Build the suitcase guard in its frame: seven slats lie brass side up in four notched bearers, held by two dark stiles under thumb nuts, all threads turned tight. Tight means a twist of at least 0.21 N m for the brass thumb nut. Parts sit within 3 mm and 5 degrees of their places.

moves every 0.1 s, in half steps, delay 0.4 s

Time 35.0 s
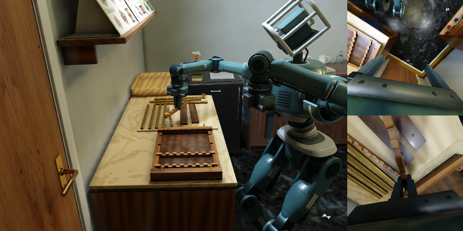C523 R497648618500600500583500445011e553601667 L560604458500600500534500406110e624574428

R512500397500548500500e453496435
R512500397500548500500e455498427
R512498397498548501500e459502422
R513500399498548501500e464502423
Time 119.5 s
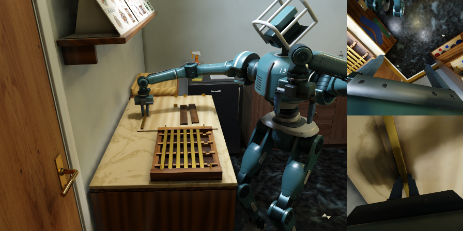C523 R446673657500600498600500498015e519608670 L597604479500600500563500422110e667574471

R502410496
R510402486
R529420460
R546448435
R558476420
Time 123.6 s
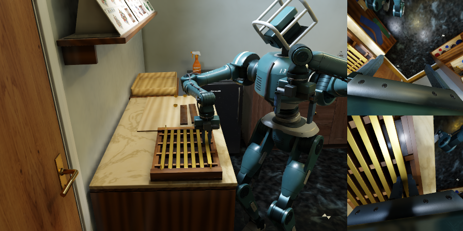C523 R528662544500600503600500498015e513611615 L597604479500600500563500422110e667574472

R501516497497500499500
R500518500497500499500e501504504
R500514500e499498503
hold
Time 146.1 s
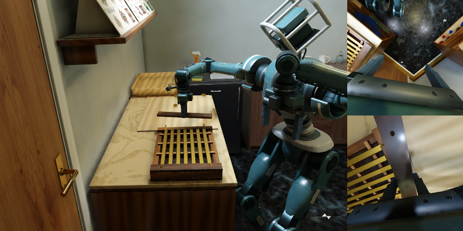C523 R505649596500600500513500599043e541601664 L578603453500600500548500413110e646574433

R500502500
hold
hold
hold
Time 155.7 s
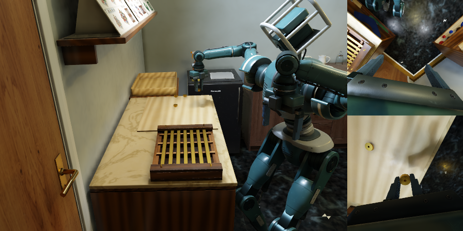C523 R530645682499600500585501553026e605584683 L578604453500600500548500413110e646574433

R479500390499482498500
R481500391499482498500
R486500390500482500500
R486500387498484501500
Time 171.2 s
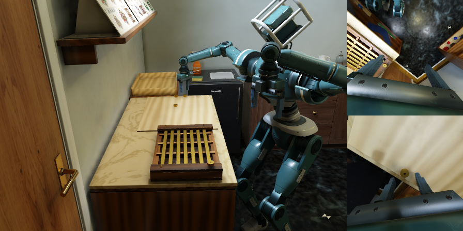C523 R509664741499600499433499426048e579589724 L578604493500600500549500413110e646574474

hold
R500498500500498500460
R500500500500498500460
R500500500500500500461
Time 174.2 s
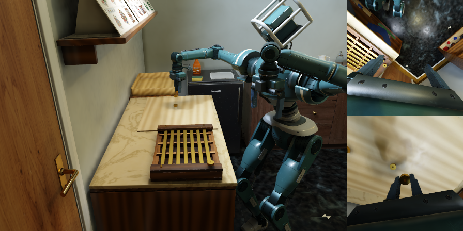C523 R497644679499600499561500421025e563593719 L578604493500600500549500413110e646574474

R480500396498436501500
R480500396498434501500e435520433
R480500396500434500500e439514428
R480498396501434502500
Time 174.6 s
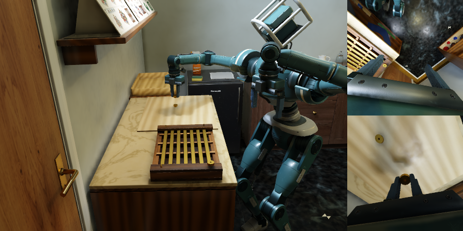C523 R493644657500600500591500459025e548600710 L578604493500600500549500413110e646574474

R481500398501434502500
R481500398500434500500
R480500396498434501500
R480500396498434501500
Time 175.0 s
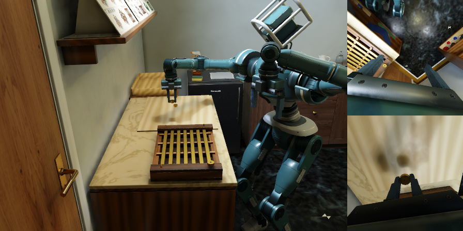C523 R488644634500600499600500508025e533605695 L578604493500600500549500413110e646574474

R481500398499434503500
R482504402501438502500
R482510414501444502500
R490524447500464500500
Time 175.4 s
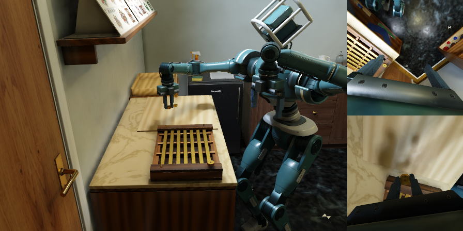C523 R484644612500600499584500554025e523607677 L578604493500600500549500413110e646574474

R495532482498486501500
R499526498
hold
R500502500
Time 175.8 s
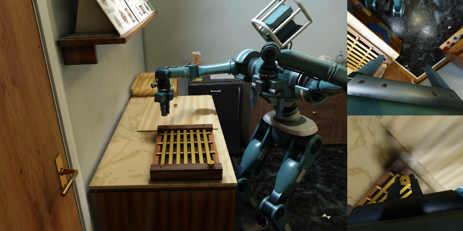C523 R480645593500600500553500585025e518607657 L578604493500600500549500413110e646574474

hold
hold
hold
R500512500
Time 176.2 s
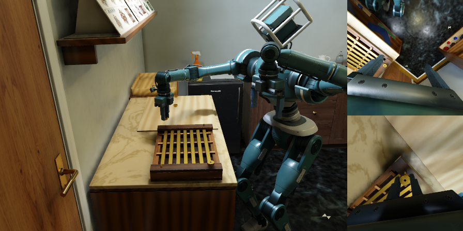C523 R480649592500600499551501586025e518609655 L578604493500600500549500413110e646574474

R500526500
R500532500
R500530500e500508500
R500522500e499500503
R501512502500500500500
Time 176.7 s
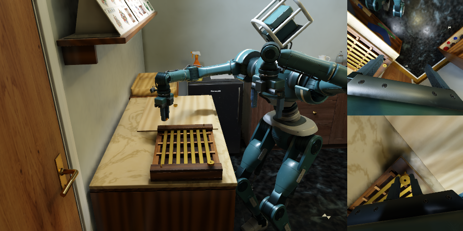C523 R480651592500600499551501586025e518609655 L578604493500600500549500413110e646574474

R500508500
R500510500
R500510500
R500508500
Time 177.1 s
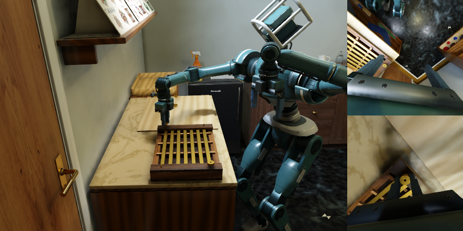C523 R479657592500600500551501586025e518611655 L578604493500600500549500413110e646574474

hold
hold
R500502500500546500500
R500502500500592500500
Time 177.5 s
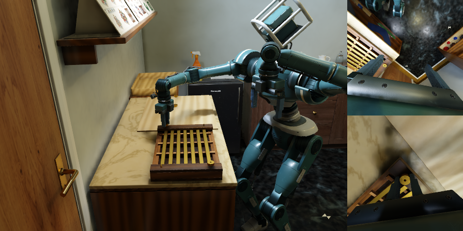C523 R480659592500600499551500586025e518612655 L578604493500600500549500413110e646574474

R500502500500612500500
R500502500500612500500
R500502500500612500500
R500502500500614500500e502506499
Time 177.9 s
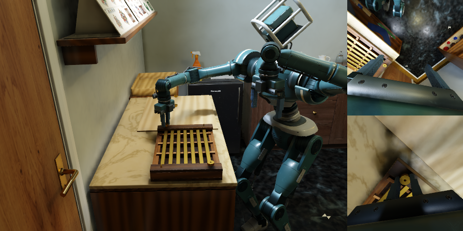C523 R480659592500600499569500572025e518612655 L578604493500600500549500413110e646574474

R500502500500614500500
R500502500500612500500
R500502500500612500500
R500502500500614500500e502506499
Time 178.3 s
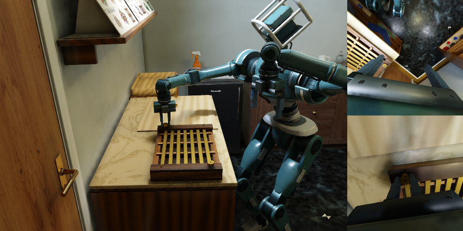C523 R480659592500600500600500498025e519615655 L578604493500600500549500413110e646574474

R500502500500612500500
R500502500500612500500
R500502500500614500500
R500502500500614500500
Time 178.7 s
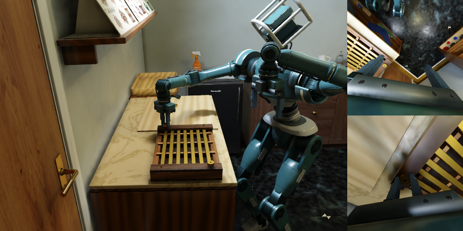C523 R479659592500600500565500424025e519617654 L578604493500600500549500413110e646574474

R500502500500612500500e502506499
R500502500500612500500
R502502499500614500500
R502502499500614500500
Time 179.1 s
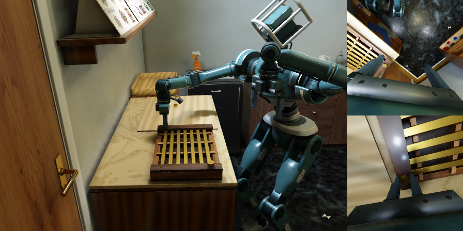C523 R479659592500600500488500401025e520618653 L578604493500600500549500413110e646574474

R502502499500612500500
R502502499500604500500
R502502499500566500500
R502502499500526500500
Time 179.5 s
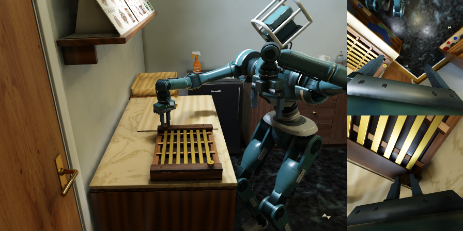C523 R479659592500600500418500443025e520621653 L578604493500600500549500413110e646574474

hold
hold
R502502499500498500513
hold
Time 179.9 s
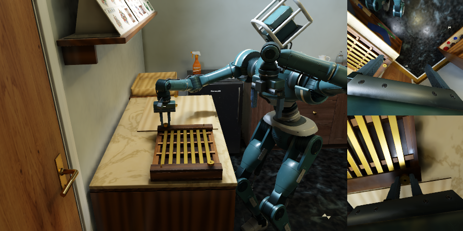C523 R479659592500600500400500499025e521624651 L578604493500600500549500413110e646574474

hold
hold
R499496503500500500516
R499476510500498500500e495484510
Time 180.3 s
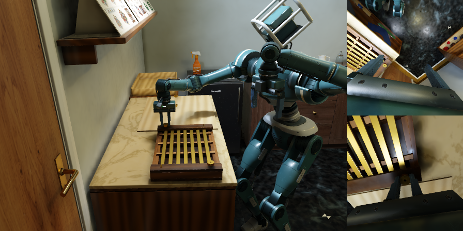C523 R480659592500600500400500500029e521624651 L578604493500600500549500413110e646574474

R499456524500494500500
R503464560498482501500
R508486593500472500500e510480596
R509500609500466500500e518478608
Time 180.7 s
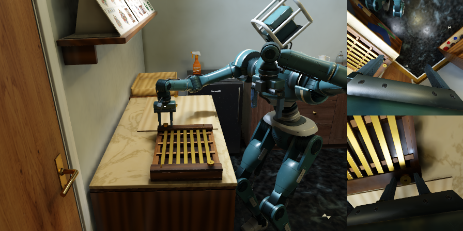C523 R480659592500600500400500500051e521624651 L578604493500600500549500413110e646574474

R509500609500466500500
R508500607500466500500
R507500610502466499500
R509500609502466499500
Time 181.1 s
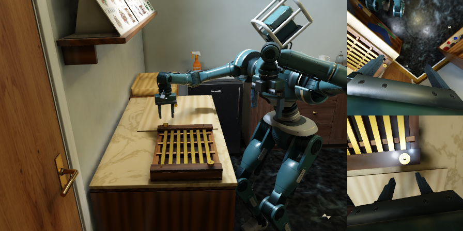C523 R481653607499600500401499485054e521620663 L578604493500600500549500413110e646574474

R509500609500466500500
R509500609499466498500
R509500609501466497500
R509500609502466499500
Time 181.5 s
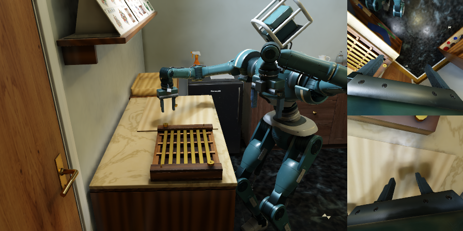C523 R483653630499600500408499460054e528616684 L578604493500600500549500413110e646574474

R509500609500466500500
R509500609500466500500
R509500609500466500500
R509500609500466500500
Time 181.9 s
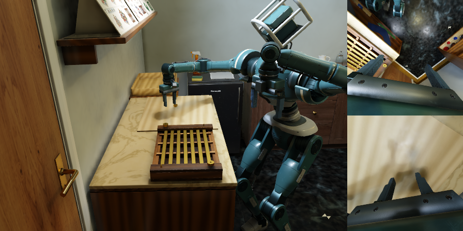C523 R485653651500600499420499441054e539610701 L578604493500600500549500413110e646574474

R508500612500466500500
R510500611503466501500
R509500609503466501500
R509500609500464500500
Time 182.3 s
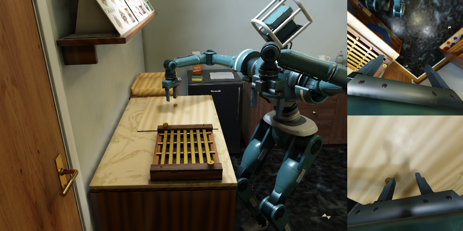C523 R487653677499600499440499420054e551599712 L578604493500600500549500413110e646574474

R510500611500464500500
R510500608502466499500
R510498608502466499500e513502506
R509498609500466500500e505508504
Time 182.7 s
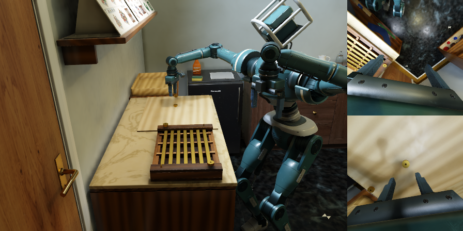C523 R489653700499600499461499408054e560589717 L578604493500600500549500413110e646574474

R509502606500466500500
R507516588503472501500
R506530565503478501500
R501538535
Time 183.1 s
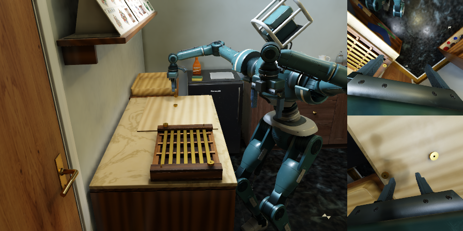C523 R491653723499600499486499401054e565586719 L578604493500600500549500413110e646574474

R500538512502496499500
R500526500
R499512498
hold
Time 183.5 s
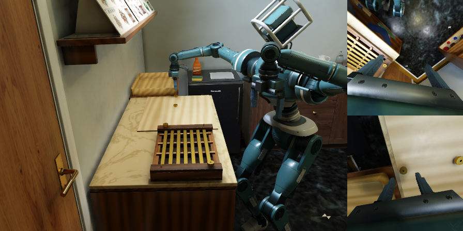C523 R493657740499600499505499400054e563589719 L578604493500600500549500413110e646574474

hold
hold
R502522499498500501490
R500544500
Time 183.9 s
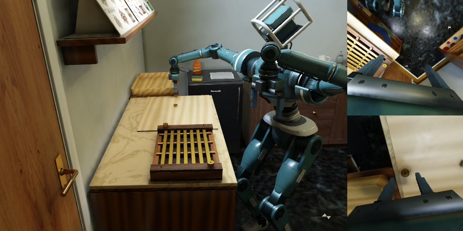C523 R492661741499600499505499400054e562590718 L578604493500600500549500413110e646574474

R500550500
R500542500
R500524500
hold
R500500500
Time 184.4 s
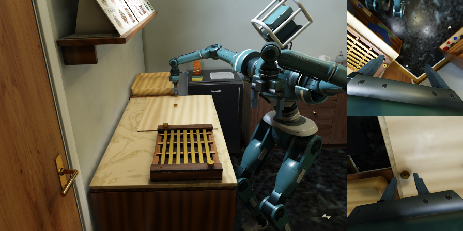C523 R492666741499600499505499400044e561592718 L578604493500600500549500413110e646574474

R500500500500500500460
R500500500500500500460
R500500500500500500460
hold
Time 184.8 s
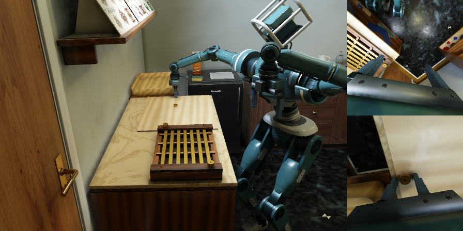C523 R492672741499600499505499400044e559593717 L578604493500600500549500413110e646574474

hold
R500500500500500500463
hold
hold
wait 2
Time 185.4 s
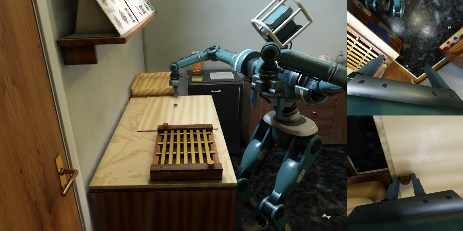C523 R492672741499600499505499400028e559593717 L578604493500600500549500413110e646574474

R500470500
R500438500
R501412502
R502404496500498500500
R505406475500484500500
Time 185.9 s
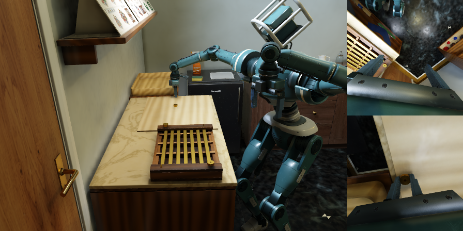C523 R492672741499600499505499400025e559593717 L578604493500600500549500413110e646574474

R513420451502470499500
R520450425500454500500
R523478407500444500500
R523496397499438498500
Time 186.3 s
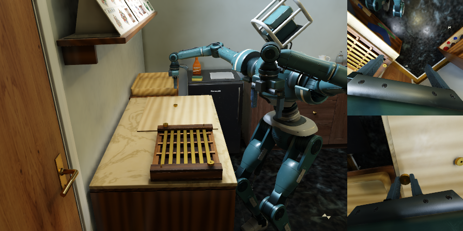C523 R492655741499600499506499400025e563589719 L578604493500600500549500413110e646574474

R525500395499436498500
R525502395497436499500
R525502395497436499500
R525502395500436500500
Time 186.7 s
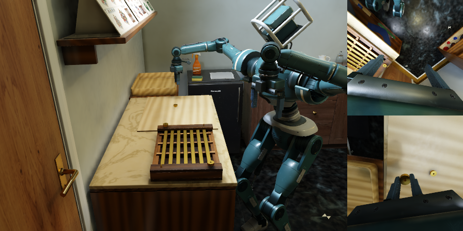C523 R497643723499600500542501409025e571582720 L578604493500600500549500413110e646574474

R526500393500436500500
R526500393499436498500
R525502395499436498500
R526502397499438498500
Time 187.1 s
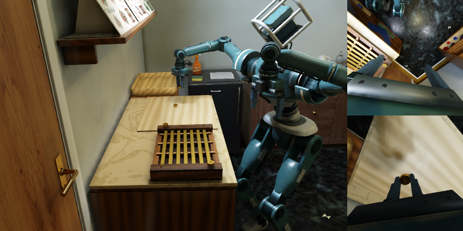C523 R502644701499600500579501438025e574580721 L578604493500600500549500413110e646574474

R525500395498438501500
R525500395498438501500
R525500395500436500500
R527500394499436498500
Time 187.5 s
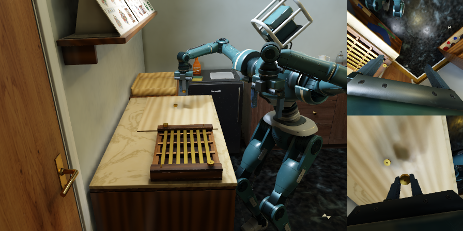C523 R508644679499600500598501481025e571582720 L578604493500600500549500413110e646574474

R527500394499438498500
R526500397500438500500
R526500397500438500500e418570429
R525500395500438500500e421562418
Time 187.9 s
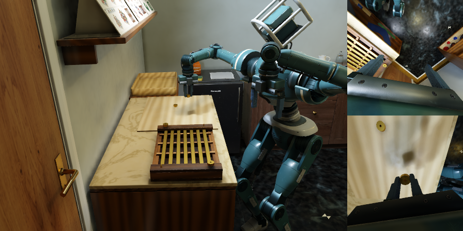C523 R513644656499600500596501528025e560591717 L578604493500600500549500413110e646574474

R527500394500436500500e425544410
R528502396500436500500e433522408
R526500397500438500500e439498406
R528500396500438500500e444480407
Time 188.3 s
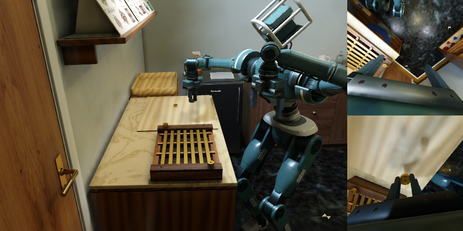C523 R519644634499600500573501569025e543606706 L578604493500600500549500413110e646574474

R526500397500438500500e452468405
R525504403500440500500e462474412
R523510414497446499500e475490414
R515524445497466499500
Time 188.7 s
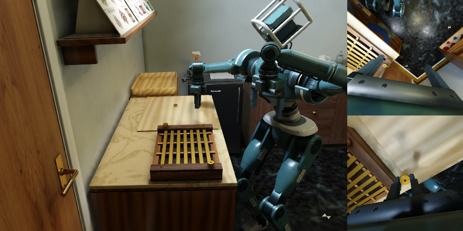C523 R524644612499600501533500594025e528612686 L578604493500600500549500413110e646574474

R505532478
R501526497500498500500
hold
R500502500
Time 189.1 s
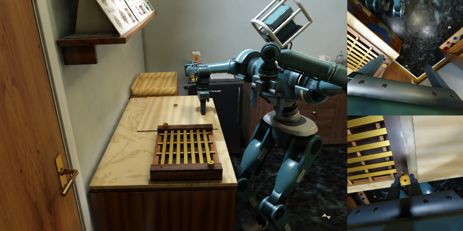C523 R529646592499600501492499600025e519607666 L578604493500600500549500413110e646574474

hold
hold
R500512500
R500526500
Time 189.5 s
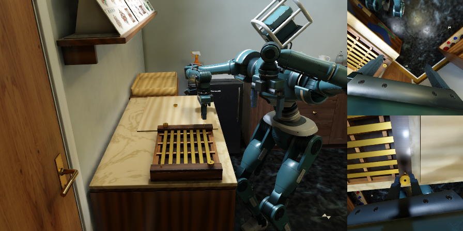C523 R529650591499600501489499599025e519609663 L578604493500600500549500413110e646574474

R501530502
R501528502
R500522500
R500514500
R500510500
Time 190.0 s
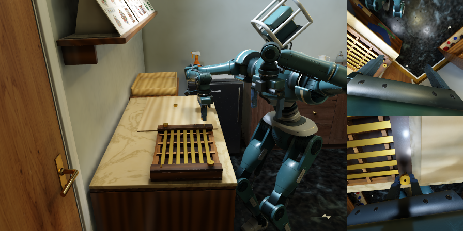C523 R529653591499600501490499599025e519611663 L578604493500600500549500413110e646574474

R500508500
R500508500
R500508500
hold
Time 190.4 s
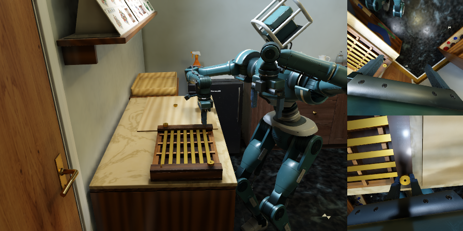C523 R529658591499600501490499599025e520613664 L578604493500600500549500413110e646574474

hold
R500502500499546498500
R500502500497594499500
R500502500500612500500
